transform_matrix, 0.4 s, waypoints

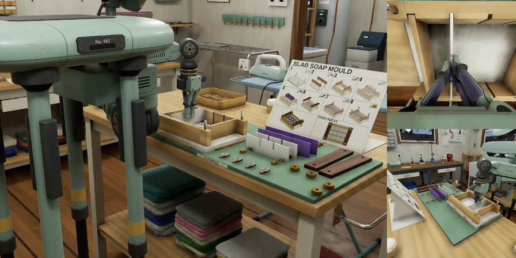R 590 123 926, 0 0 -100, -10 -100 0, 3. Base. Camera -531 -917 1354, 71 64 -31, 67 -74 1
matrix: 0.995 -0.097 0.004 0.590 -0.097 -0.995 0.002 0.123 0.004 -0.003 -1.000 0.926; gripper: 0.003
base: 0.000 0.000 0.000

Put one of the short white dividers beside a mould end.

matrix: 0.995 -0.097 -0.003 0.590 -0.097 -0.995 0.004 0.123 -0.004 -0.004 -1.000 0.915; gripper: 0.015
